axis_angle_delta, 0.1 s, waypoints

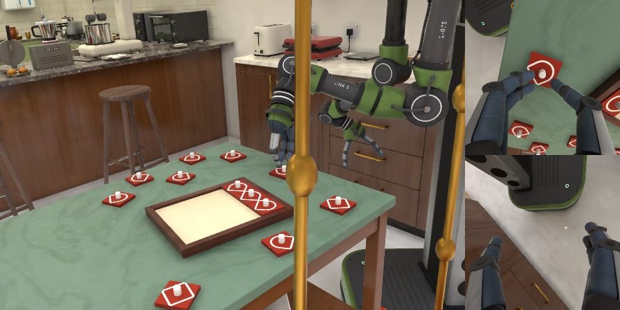R 128 -356 610, -29 33 -90, 96 9 -28, 126, tips 0 -75 146, 12 74 147, -12 74 147. L 466 216 856, 0 0 -100, 44 90 0, 24, tips 0 21 145, 12 -21 147, -12 -20 146. Base. Camera 480 1286 1293, 10 -93 -36, -99 -8 -7

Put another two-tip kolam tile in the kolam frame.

right position: 0.0 0.0 0.1
left position: -0.1 -0.1 -0.2; rotation: -0.84 0.53 0.12 0.3; gripper: 2.5; thumb: 0.0 0.1 0.0; index: 0.0 -0.1 0.0; middle: 0.0 0.1 0.0
base: 0.0 0.0 0.0
